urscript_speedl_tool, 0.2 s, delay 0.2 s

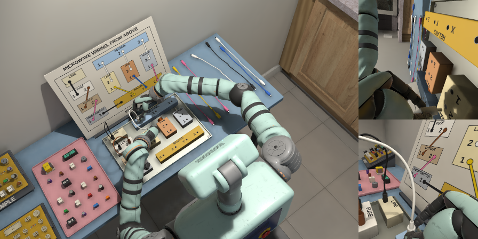R -247 1218 673, -24 76 -60, -94 -4 33, 1, tips 13 30 104, 13 49 105, 5 38 52. L -201 1216 603, -34 77 54, -74 13 -66, 1, tips 14 -30 104, 14 -49 105, 5 -38 53. Base. Camera 1289, -6 88 47, 100 6 0

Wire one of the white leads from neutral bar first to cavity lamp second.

speedl(in_tool([-0.009, -0.001, -0.002, -0.03, 0.00, -0.03]), a=5) # right
rq_move(255) # right
set_thumb([0.000, 0.000, 0.000]) # right
set_index([0.000, 0.000, 0.000]) # right
set_middle([0.000, 0.000, 0.000]) # right
speedl(in_tool([0.010, 0.000, 0.003, 0.02, -0.06, -0.01]), a=5) # left
rq_move(255) # left
set_thumb([0.000, 0.000, 0.000]) # left
set_index([0.000, 0.000, 0.000]) # left
set_middle([0.000, 0.000, 0.000]) # left
set_base([0.000, 0.000, 0.00])
